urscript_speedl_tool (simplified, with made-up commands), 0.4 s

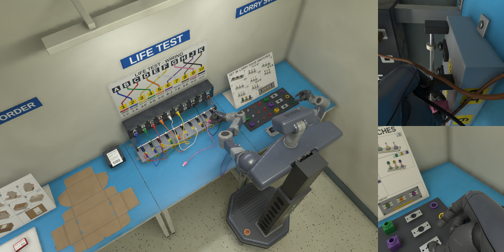R 696 1680 1300, -61 76 21, 33 0 95, 12, tips 15 28 124, 15 66 125, 7 43 74, -10 40 66, -21 39 60. L 85 1805 1198, -73 62 -28, 50 21 -84, 0, tips 8 -41 121, 16 -65 126, 7 -45 62, -10 -43 56, -22 -42 51. Base. Camera 1855, -4 84 54, 100 5 0

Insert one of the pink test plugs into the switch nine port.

right: speedl(in_tool([0.001, 0.001, 0.001, 0.00, 0.00, 0.00]), a=5)
right: rq_move(226)
right: set_thumb([0.000, 0.000, 0.000])
right: set_index([0.000, 0.000, 0.000])
right: set_middle([0.000, 0.000, 0.000])
right: set_ring([0.000, 0.000, 0.000])
right: set_little([0.000, 0.000, 0.000])
left: speedl(in_tool([-0.016, -0.026, -0.025, -0.30, -0.01, 0.36]), a=5)
left: rq_move(227)
left: set_thumb([-0.008, 0.094, 0.038])
left: set_index([-0.016, -0.092, 0.040])
left: set_middle([0.000, 0.005, 0.021])
left: set_ring([0.001, 0.006, 0.024])
left: set_little([0.001, 0.006, 0.021])
set_base([0.000, 0.000, 0.000])
